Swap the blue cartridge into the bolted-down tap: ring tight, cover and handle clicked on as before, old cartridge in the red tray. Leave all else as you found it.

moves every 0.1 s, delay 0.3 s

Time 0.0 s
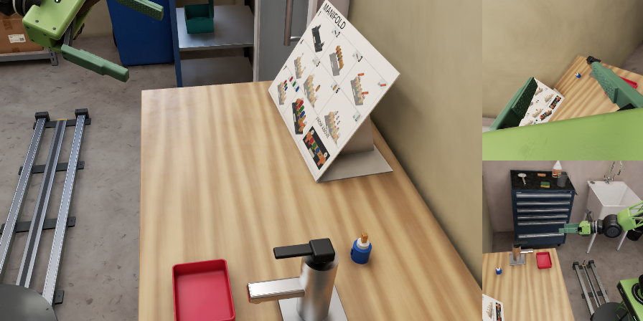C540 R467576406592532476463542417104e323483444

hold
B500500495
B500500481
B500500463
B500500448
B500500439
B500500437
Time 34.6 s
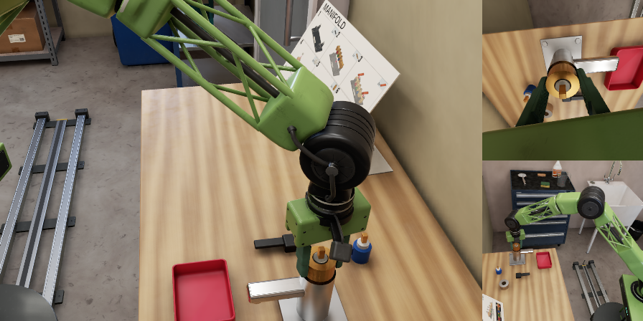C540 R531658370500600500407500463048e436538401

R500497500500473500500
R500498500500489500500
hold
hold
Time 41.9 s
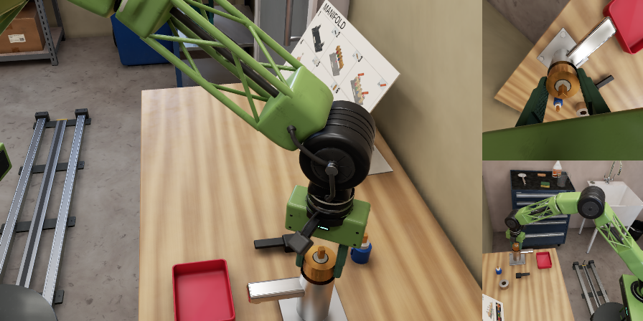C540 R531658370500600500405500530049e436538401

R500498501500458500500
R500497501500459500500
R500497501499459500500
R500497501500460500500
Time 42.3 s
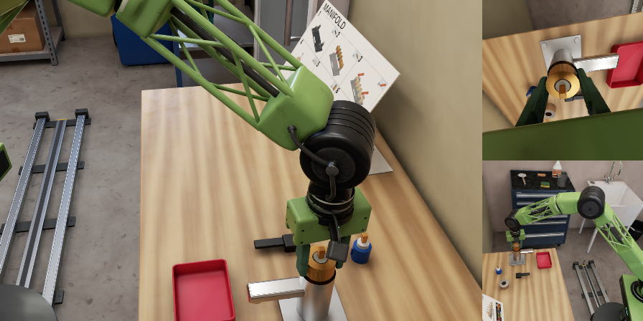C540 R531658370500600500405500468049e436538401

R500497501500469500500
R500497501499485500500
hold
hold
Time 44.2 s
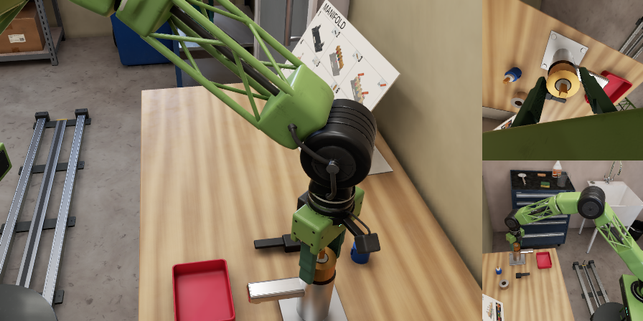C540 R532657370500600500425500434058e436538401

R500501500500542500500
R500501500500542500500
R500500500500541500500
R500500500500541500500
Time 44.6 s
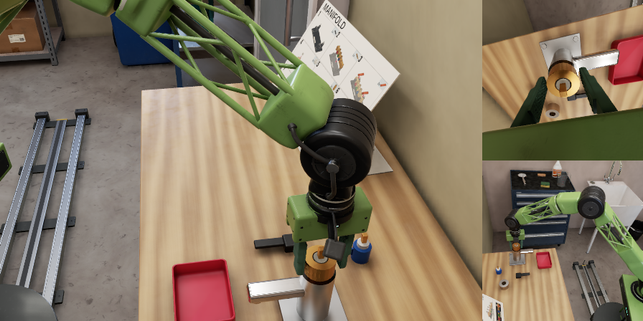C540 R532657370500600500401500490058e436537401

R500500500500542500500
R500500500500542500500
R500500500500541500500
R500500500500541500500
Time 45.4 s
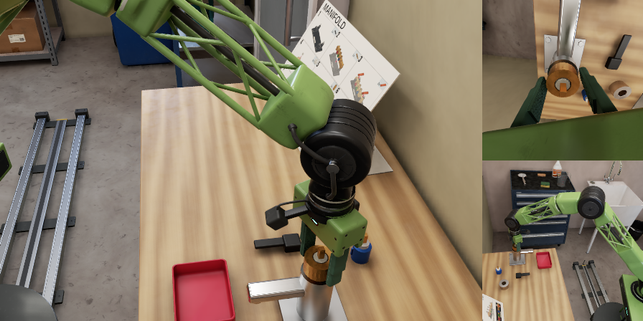C540 R532657370500600500459500591058e436538402

R500500500500542500500
R500500500500542500500
R500500500500541500500
R500500500500541500500
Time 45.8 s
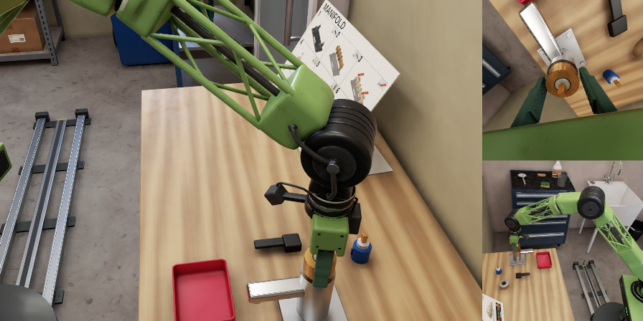C540 R532657370500600500521500598058e436538401

R500500500500542500500
R500500500500542499500
R500501500500541499500
R499500500500541500500
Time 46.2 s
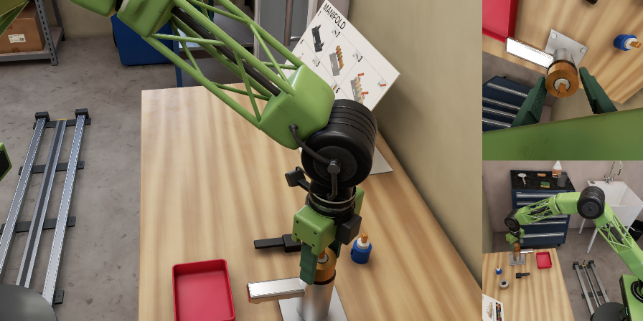C540 R532657370500600500574500567058e436538401

R500500500500542500500
R500500500500542500500
R500500500500540500500
R500500500500527500500
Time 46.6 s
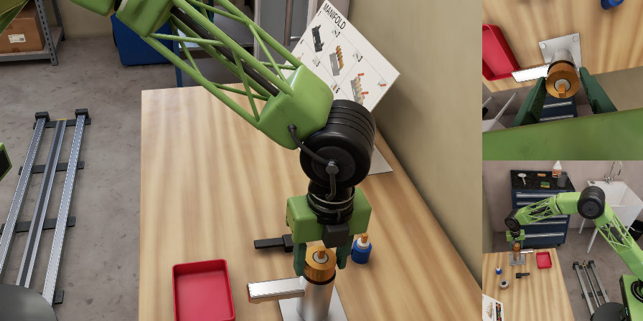C540 R531657370500600500599500511058e436538401

R500500500500511500500
hold
hold
R500500500500500500460
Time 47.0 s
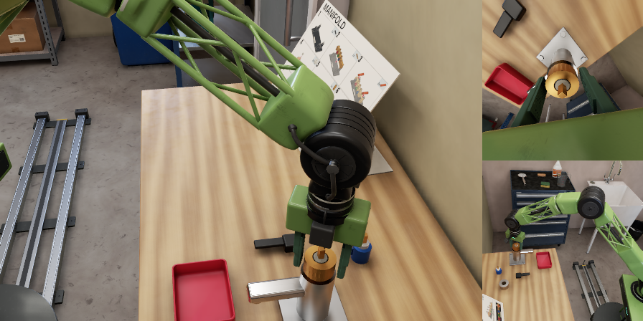C540 R531657370500600500593500464058e436538401

R500500500500500500460
R500500500500500500460
R501500500500500499490
R501500500500499499490
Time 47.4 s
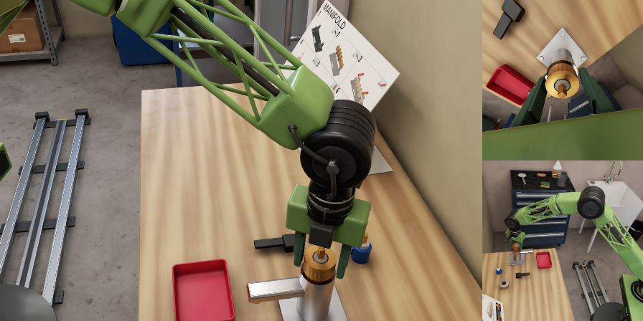C540 R532658370500600500593500463052e436538401

R501500500500499500490
R501500500500494500500
R501500500500479499500
R501500500500465500500
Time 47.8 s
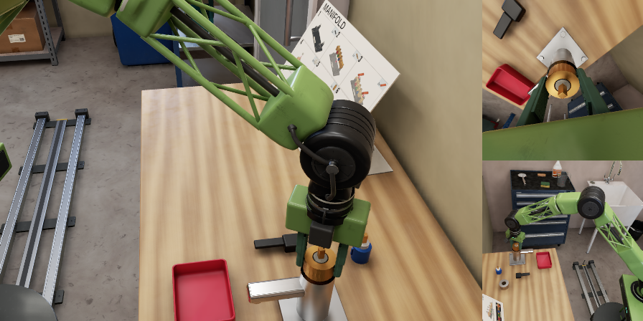C540 R531658370500600500593500464048e436538401

R501499500500460500500
R501499500500459500500
R501499500500458500500
R501499500500458500500
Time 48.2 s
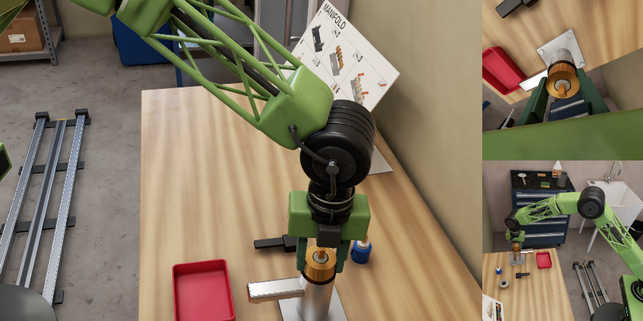C540 R531658370500600500600500499048e436538402

R501499500500458500500
R501499500500458500500
R501499500500458500500
R501499500500458500500
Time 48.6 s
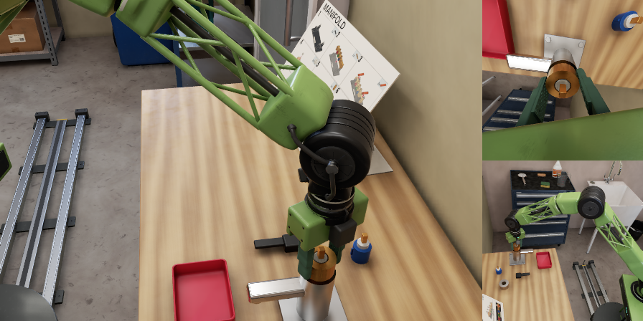C540 R531658370500600500582500557048e436538402

R501499500500458500500
R501499500500458500500
R501499500500458500500
R501499500500458500500
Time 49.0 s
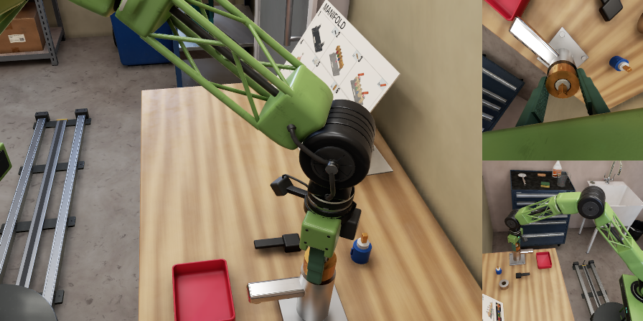C540 R531657370500600500533500594048e436538401

R500499500500458500500
R500498500500458500500
R500498500500458501500
R501498500500458500500
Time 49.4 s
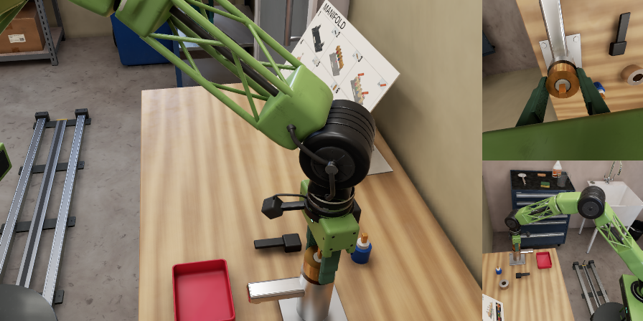C540 R531657370500600500471500596048e436538401

R501498500499458500500
R500498500499459500500
R500498500499459500500
R501498500499458500500
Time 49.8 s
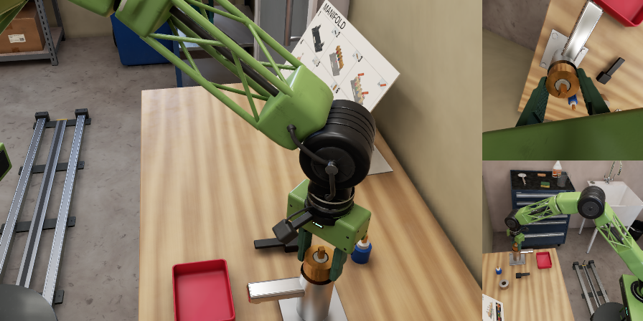C540 R531657370500600500420500560048e436538401

R501498500499458500500
R501498500499459500500
R501498500499459500500
R501498500499458500500
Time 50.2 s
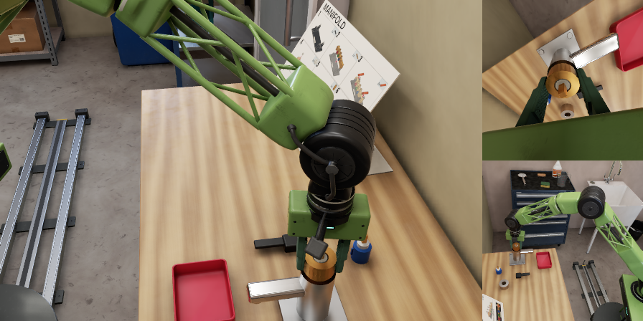C540 R531657370500600500400500502048e436538401

R501498500499458500500
R500498500500458500500
R500499500500466500500
R500500500500483500500
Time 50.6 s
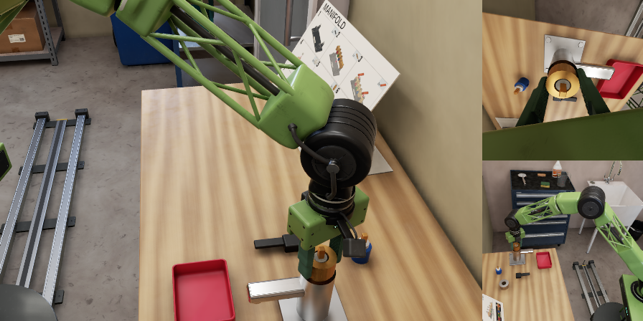C540 R532657370500600500418500443048e436538401

hold
hold
hold
R499497500
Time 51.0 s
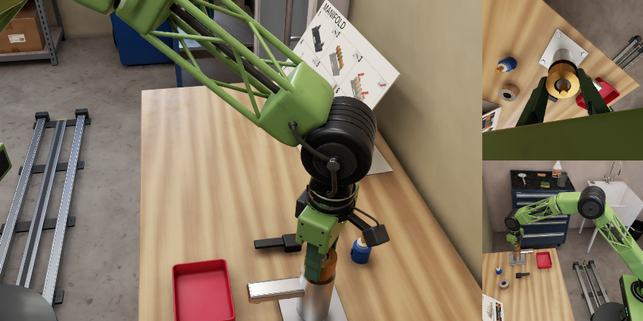C540 R532657370500600500446500416048e436537402

R499492500
R499488500
R500487500
R500483500
R500479500
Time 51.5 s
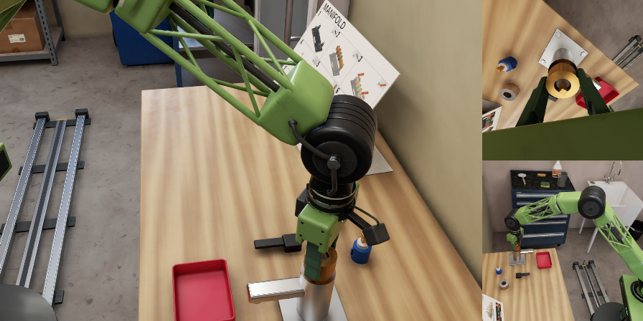C540 R531655370500600500445500416048e435537402

R500477500
R501479499
R500487500
hold
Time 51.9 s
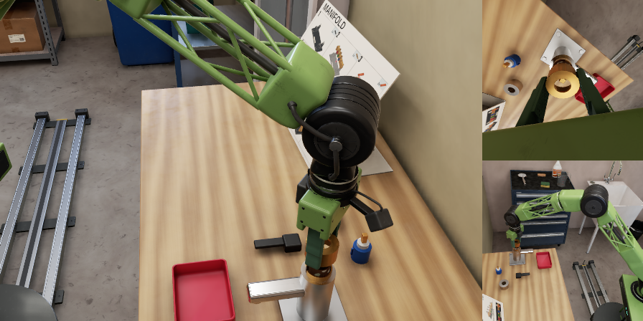C540 R531648370500600500445500416048e433534403

hold
hold
R510498502500510500500
R521498505500520499500
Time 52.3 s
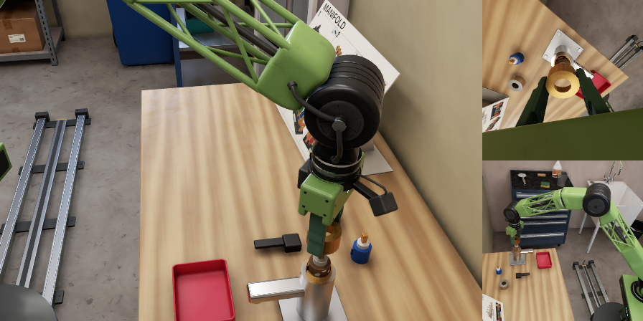C540 R531642370500600500445500416048e431532403

R528505507500529500500
R529510507500535500500
R528515507500537499500
R524515506500537499500
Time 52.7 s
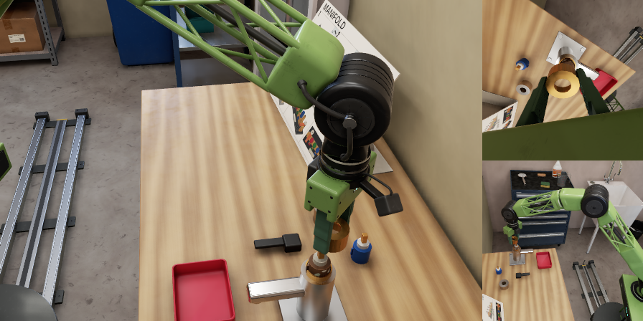C540 R536642371500600500434500425048e434535404

R521513505500537499500
R521516505500537500500
R519515505500537500500
R518516504500537499500
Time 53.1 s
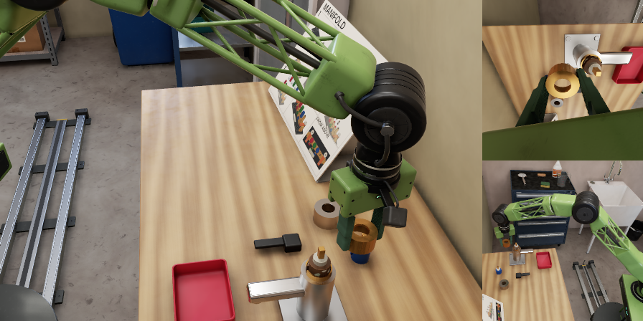C540 R547647374500600500405500470048e443544404

R517516504500537499500
R517517505500537500500
R517518504500537500500
R515519504500538499500
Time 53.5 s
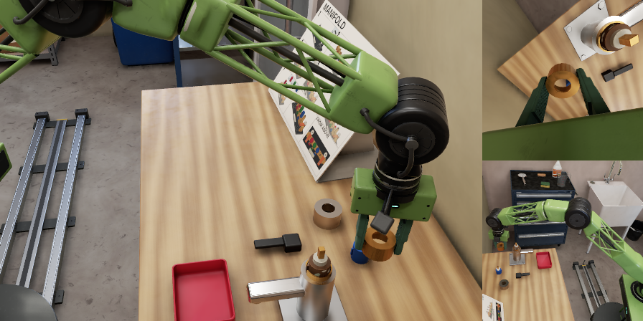C540 R556653376500600500403500525048e450553404

R514519503500538499500
R514520503500537499500
R514524503500537500500
R513526503500537500500
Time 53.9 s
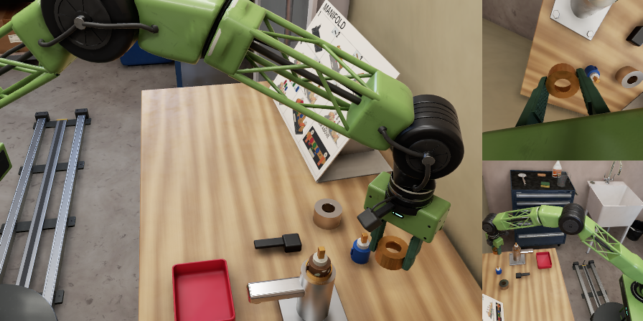C540 R563661377500600500432500573048e456562405

R511528503500535499500
R509529502500533499500
R506525502500526499500
R503522501500518500500
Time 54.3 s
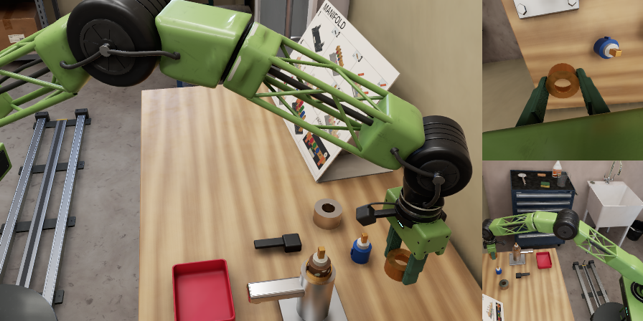C540 R569671379500600499481501598048e462572405

R500514500500509500500
R500511500500503500500
R500509500500501500500
R500506500
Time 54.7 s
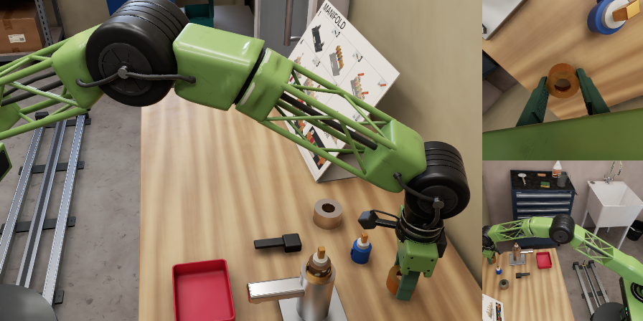C540 R572683379500600499520501598048e466579405

R500504500
R500502500
R500502500
hold
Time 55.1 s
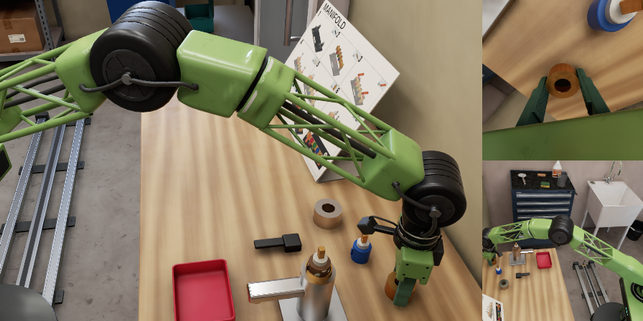C540 R572687379500600499524501597048e467581405

hold
R500500500
hold
hold
hold
R500500500500500500512
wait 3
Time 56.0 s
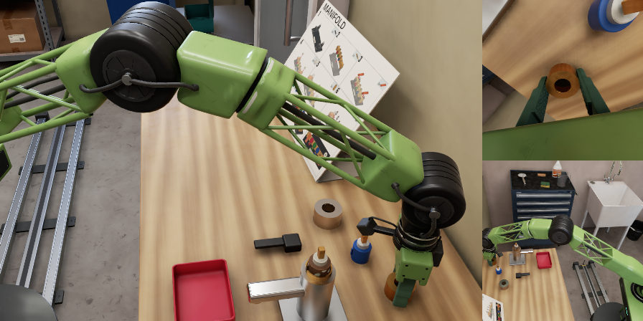C540 R572687379500600499524501597048e467581405

R500497500
R500488500
R498477500500500499500
R492465498501498498500
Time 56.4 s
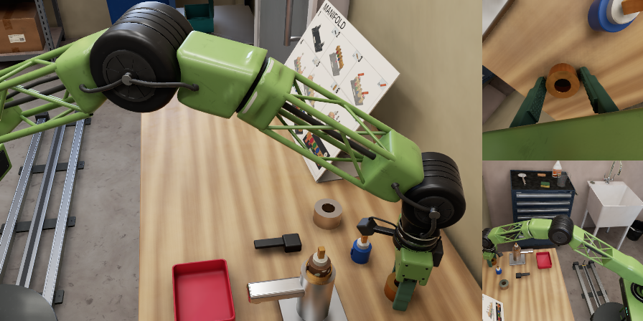C540 R572687379500600499524501597060e467581405

R485458496501495496500
R475458494501493493500
R469461492501491490500
R465463490501489489500
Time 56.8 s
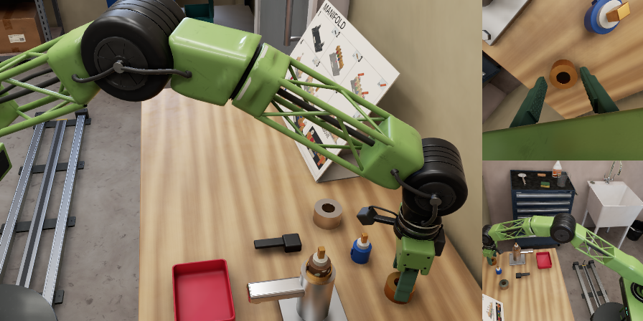C540 R571678379502600500522500597060e464574405

R463464491500488488500
R462466491499487488500
R460467490499488488500
R460472490499490490500
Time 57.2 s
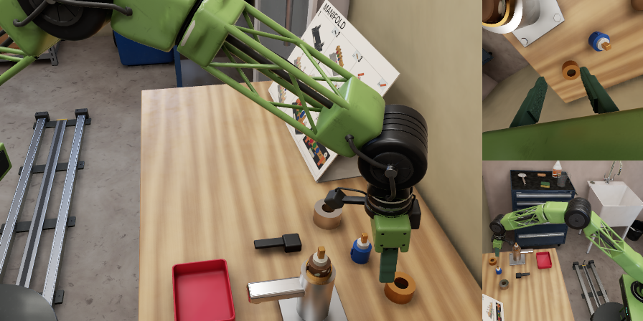C540 R558661376515599502509497600060e447550403

R463480491499493492500
R475496494499495495500
R487511496
R496517499
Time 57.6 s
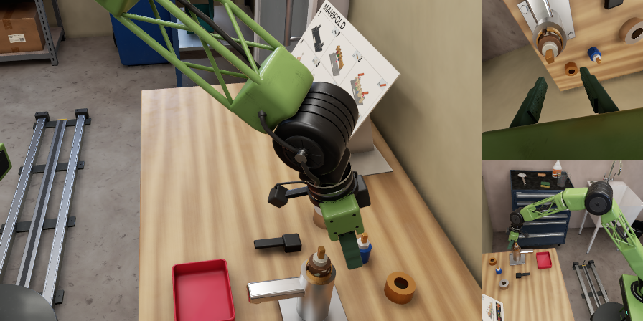C540 R541647372532595504491499600060e426528402

R499514500
R500511500
R500508500
hold
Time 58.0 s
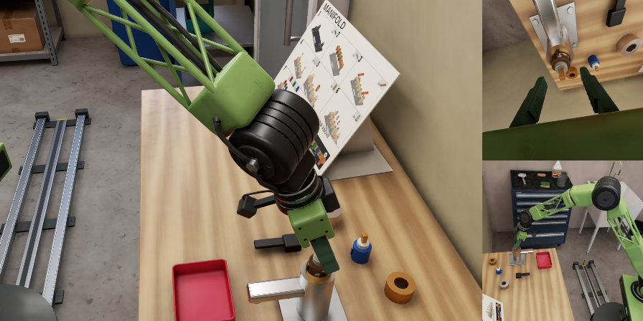C540 R534649370537593505487500599060e421524401

hold
R500500500500500500460
R500500500500500500460
R500500500500500500460
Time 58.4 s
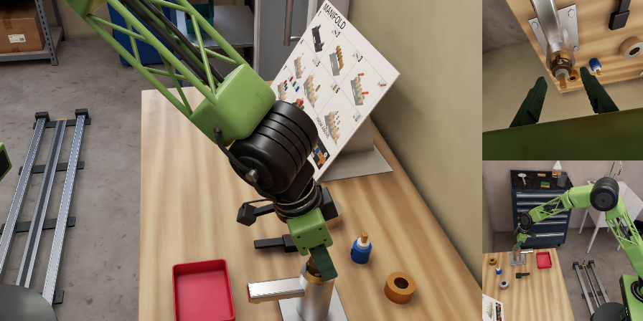C540 R534652370536593505487500599060e422526401

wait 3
R500500500500500500460
R500500500500500500460
R500500500500500500472
hold
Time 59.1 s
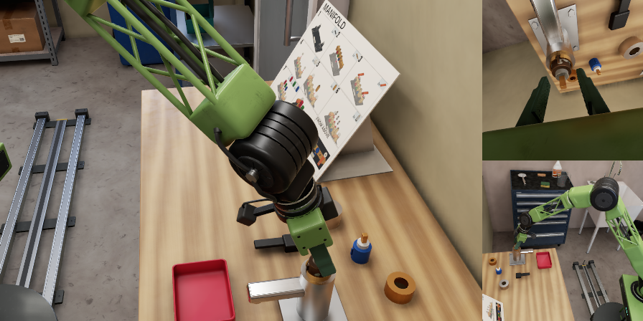C540 R534652370536593505487500599042e422526401

hold
hold
hold
R501498500
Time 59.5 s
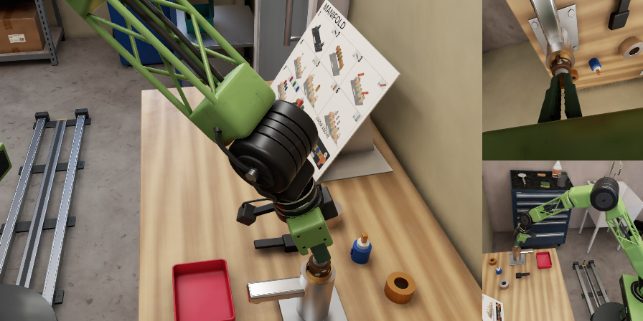C540 R533652370536593505486500599008e422526401

R501494500
R501489500
R500485500
R500483500
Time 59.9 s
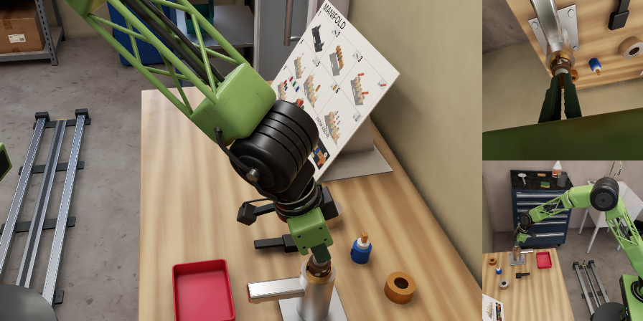C540 R534652370536593505487500599008e422526401

R500481500
R500485500
hold
hold
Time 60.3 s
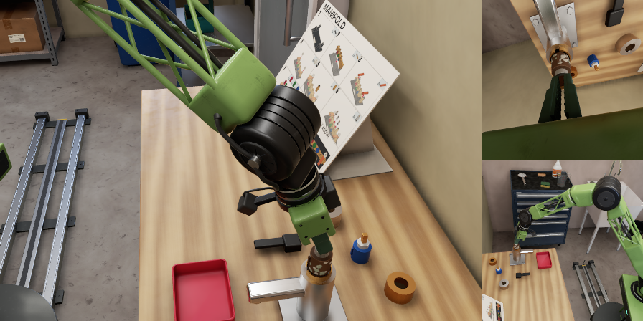C540 R534646370536593505486500599008e421524401

R500500500
hold
R493497501
R483494502
